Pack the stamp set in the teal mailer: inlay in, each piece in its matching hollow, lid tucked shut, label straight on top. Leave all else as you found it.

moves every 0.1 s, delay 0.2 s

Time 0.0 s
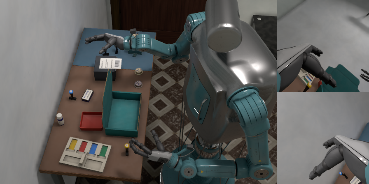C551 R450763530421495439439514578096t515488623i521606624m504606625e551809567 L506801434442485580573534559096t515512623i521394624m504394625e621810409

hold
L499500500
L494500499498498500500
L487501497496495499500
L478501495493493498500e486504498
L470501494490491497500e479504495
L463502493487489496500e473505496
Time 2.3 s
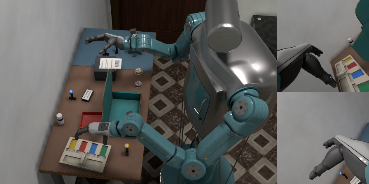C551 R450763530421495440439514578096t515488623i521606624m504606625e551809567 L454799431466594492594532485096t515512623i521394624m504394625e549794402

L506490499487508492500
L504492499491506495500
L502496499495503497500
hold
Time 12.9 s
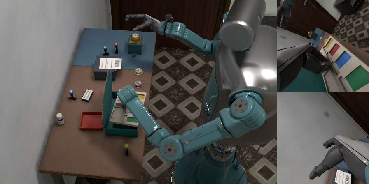C551 R491763570405495469469514594096t515488623i521606624m504606625e599809572 L484818491472596504483499402009t515467625i521444626m505443625e535786413

L491504499502494501500
L490505499503494501500
L491505499503494501500
L492504500502495501500
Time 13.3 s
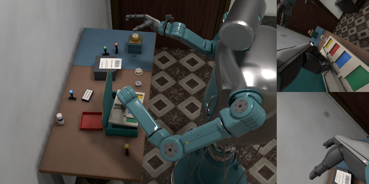C551 R491763570405495469469514594096t515488623i521606624m504606625e599809572 L481819491471595505488501401009t515467625i521444626m505443625e536786413

L494503500501496500500
L497501500
L499500500
hold
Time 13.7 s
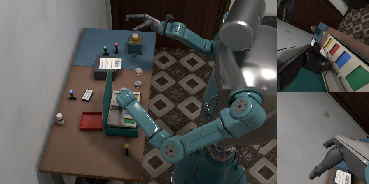C551 R491763570405495469469514594096t515488623i521606624m504606625e599809572 L478821491470595505495504400009t515467625i521444626m505443625e536787413

hold
L499508500
L499517501
L500523501
L500524500501500501500
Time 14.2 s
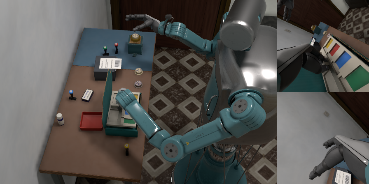C551 R491763570405495469469514594096t515488623i521606624m504606625e599809572 L478823491470595505495504400009t515467625i521444626m505443625e537788414

L500521500t504477492
L500517500
L500513500
L500509500
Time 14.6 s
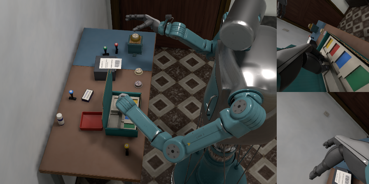C551 R491763569405495469469514594096t515488623i521606624m504606625e599809572 L478832491469595506495504400009t515467625i521444626m505443625e539791415

L500504500
hold
hold
Lt504479492i499517493m500505498
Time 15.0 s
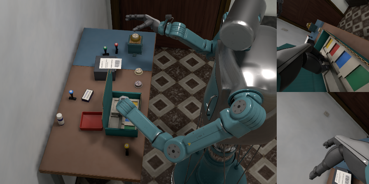C551 R491763570405495469469514594096t515488623i521606624m504606625e599809572 L478836491469595506495504400009t515467625i521444626m505443625e540792415

L500500500t503482494i499514494m500504499
Lt503485495i499513495m500503499
Lt503486496i498511496
Lt503488496m500503499
Li499510496m500502499
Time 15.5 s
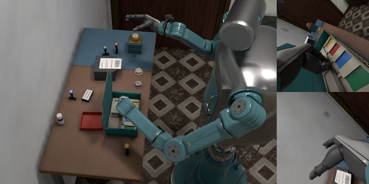C551 R491763570405495469469514594096t515488623i521606624m504606625e599809572 L478836491469595506495504400009t515467625i522444626m505442626e540792415

Lt502489497
Lt502489497i500510497
Lt502490497i499509497
hold
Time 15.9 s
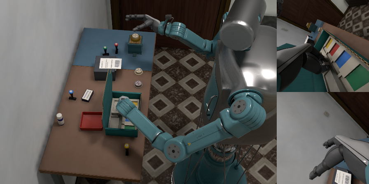C551 R491763570405495469469514594096t515488623i521606624m504606625e599809572 L478836491469595506495504400010t515468625i522444626m505442625e540792415

Lt502492498i499507498m500501500
Lt501497499i500502499
Lt500501500i501499500m500499500
Lt500501500i500499500m500499500
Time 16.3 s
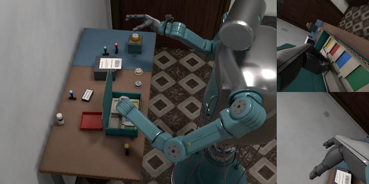C551 R491763570405495469469514594096t515488623i521606624m504606625e599809572 L478836491469595506495504400010t515468625i521444627m505442626e540792415

Lt500502500i500498500m500497500
Lt500502500i500498500m500497500
Lt500505500i500494500m500494500
Lt500506500i500490499m500493500
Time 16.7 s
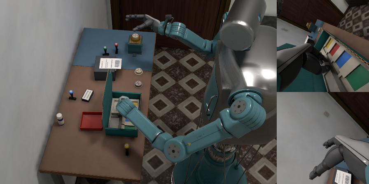C551 R491763570405495469469514594096t515488623i521606624m504606625e599809572 L478836491469595506495504400015t515471625i522441627m504439626e540792415

Lt500503500i499492499
hold
Lt500499500i500499500
hold
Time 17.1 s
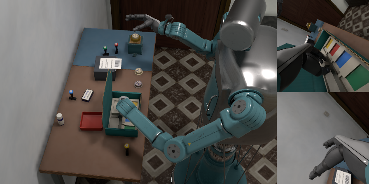C551 R491763570405495469469514594096t515488623i521606624m504606625e599809572 L478836491469595506495504400027t515474625i521432626m504433626e540791415

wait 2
L500499500
L501493500
L502485500
L503479499
L503477499
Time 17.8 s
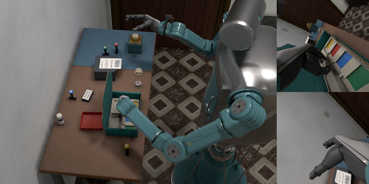C551 R491763570405495469469514594096t515488623i521606624m504606625e599809572 L478833491469595506495504400027t515474625i522432626m504433626e539791415

L504479499
L503483500
L502490500
hold
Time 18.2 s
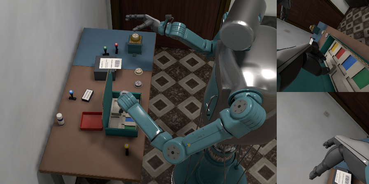C551 R491763570405495469469514594096t515488623i521606624m504606625e599809572 L480824491469595506495504400027t515474625i522432626m504433626e538789413

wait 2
Lt500501500i499498500m500501499
Lt500509501i499489502m500508494
Lt500522501i497476501m501519478
Lt500532499i495469498m501520463
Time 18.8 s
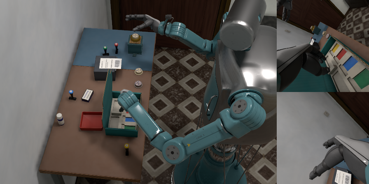C551 R491763570405495469469514594096t515488623i521606624m504606625e599809572 L480823491469595506495504400030t515476625i521429626m504435624e538789412

Lt500528497i498474496m499513460
Lt500518497i498484497m501505473
Li497494498
Lm501501495
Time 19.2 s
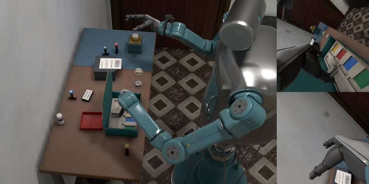C551 R491763570405495469469514594096t515488623i521606624m504606625e599809572 L480823491469595506495504400069t515509624i518395624m505456579e538789412

Li498500500
L501495498t500490501i499504501m500500499
L503487494499499500500t500488502i500509501
L503477484498498501500t500488501i500511501
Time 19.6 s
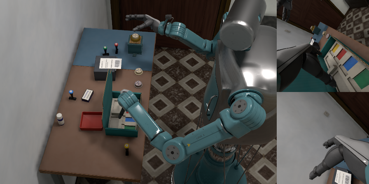C551 R491763570405495469469514594096t515488623i521606624m504606625e599809572 L480822491469595506495504400068t515510624i515397625m506457574e538789412

L500471472497497501500t500488500i500511500
L496469463497497502500t500490500i500510500
L493469458497497504500t500498500i500502500m500500499
L490469457499497507500t500495500i500506500m500500497
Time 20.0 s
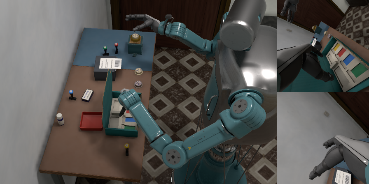C551 R491763570405495469469514594096t515488623i521606624m504606625e599809572 L480811480467594501498501400045t515494625i515412626m506456574e537785404

L488470456503498509500t500498500i500502500m500501500
L486471457506499512500m500500501
L484471458509500516500
L477475463509502520500t500499500i500502500
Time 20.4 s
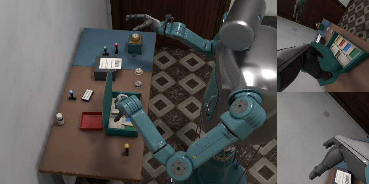C551 R491763570405495469469514594096t515488623i521606624m504606625e599809572 L475798461454589503501504400040t515491625i515416626m506457574e541781389

L468483470505504521500t500495500i500506500m500500497
L460492477499504520500
L456499482492502517500t500501500i500498500m500500501
L463499484491501513500
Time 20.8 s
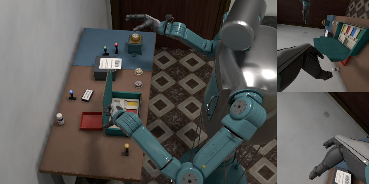C551 R491763569405495469469514594096t515488623i521606624m504606625e599809572 L461789448431571512494510401034t515488625i515420626m506456572e545781381

L476495486494500508500
L488494489497499505500
L496497494
L500499499500500501500
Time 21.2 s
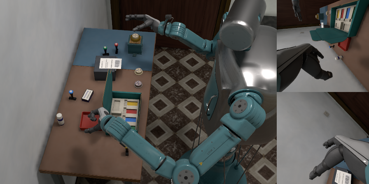C551 R491763569405495469469514594096t515488623i521606624m504606625e599809572 L450787441422562506493500400039t515490625i515416626m506456574e542778383

hold
L500500500
hold
B503502496
B510509483
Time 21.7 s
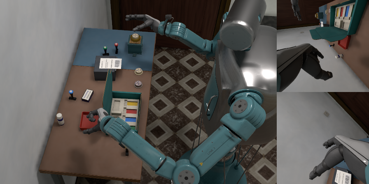C551 R491763570405495469469514594096t515488623i521606624m504606625e599809572 L449787441421561506493500400039t515490625i515416626m506456574e542778382

L499501500 B519517466
B528524451
B534529442
B536531438
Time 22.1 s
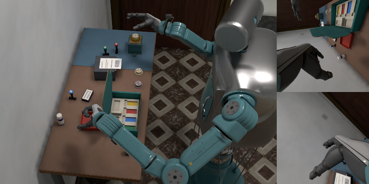C551 R492763574402495479478514597096t515488623i521606624m504606625e599809566 L438787450422561513484500401039t515490625i515416626m506456574e525778383

B535530439
B530527446
B523521459
B514512475
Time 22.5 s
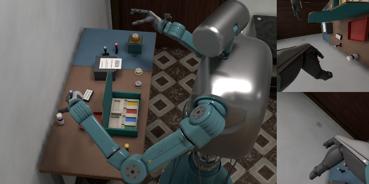C551 R494763583400495497496514599096t515488623i521606624m504606625e599809555 L418787471426561527466500406039t515490625i515416626m506456574e492778389

hold
hold
hold
hold
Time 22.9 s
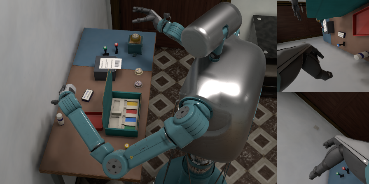C551 R495763586400495501501514599096t515488623i521606624m504606625e598809553 L415787477427561530461500408039t515490625i515416626m506456574e484778392

hold
hold
hold
L500509500
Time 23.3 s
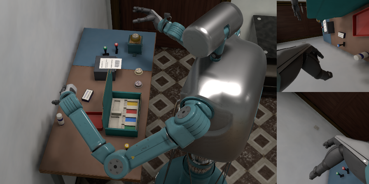C551 R495763586400495501501514599096t515488623i521606624m504606625e598809553 L415787477427561530462500408039t515490625i515416626m506456574e484778392

L501520499
L504532498
L506541496
L508547494
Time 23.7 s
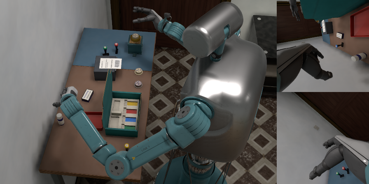C551 R495763586400495501501514599096t515488623i521606624m504606625e598809553 L416795476427561530462500408039t515490625i515416626m506456574e487781391

L507548495
L501546498
L494541502
L491531504
